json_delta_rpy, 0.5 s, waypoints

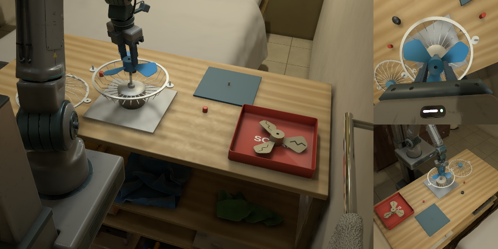R 500 -24 184, 10 -5 -99, -43 -90 0, 38. Base. Camera -529 -447 816, 76 17 -63, 24 -97 4

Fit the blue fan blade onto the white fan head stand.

{"arm": {"position": {"x": -0.4, "y": -0.5, "z": -5.8}, "rotation": {"roll": 0.2, "pitch": -0.2, "yaw": -0.5}, "grip": 0.01}}
